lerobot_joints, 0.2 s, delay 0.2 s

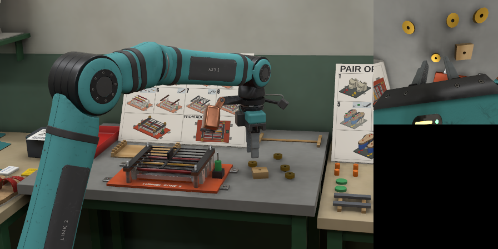R joints 10 17 85 0 78 -142, 815 -128 47, 0 0 -100, -74 -67 0, 39. Camera -598 -880 598, 79 54 -28, 55 -83 -4
{"j1.pos": 9.7, "j2.pos": 16.9, "j3.pos": 85.2, "j4.pos": 0.1, "j5.pos": 77.6, "j6.pos": -142.0, "grip.pos": 35}

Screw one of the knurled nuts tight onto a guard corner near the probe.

{"j1.pos": 9.6, "j2.pos": 17.1, "j3.pos": 87.1, "j4.pos": 0.1, "j5.pos": 75.6, "j6.pos": -142.0, "grip.pos": 35}
